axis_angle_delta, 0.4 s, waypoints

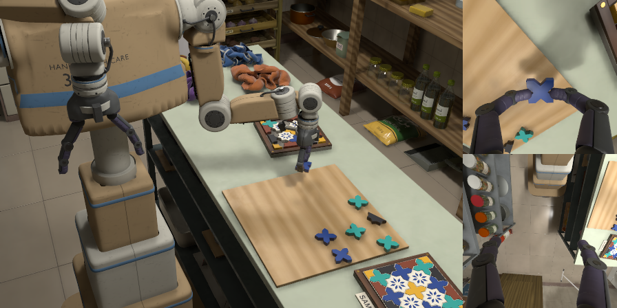R 401 -83 1239, 0 0 -100, 0 100 0, 126, tips 0 -74 146, 0 74 147. L 159 538 865, 1 -1 -100, -71 70 -1, 26, tips 0 23 130, 0 -20 131. Base. Camera 1271 -207 1843, -74 34 -58, 41 91 0

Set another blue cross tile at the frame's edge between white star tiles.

right position: 0.0 0.0 0.0
left position: -14.7 6.5 -0.1; rotation: 0.06 0.08 -0.99 5.7; gripper: 1.2; thumb: 0.0 -0.7 -0.3; index: 0.0 1.0 -0.5
base: 0.0 0.0 0.0
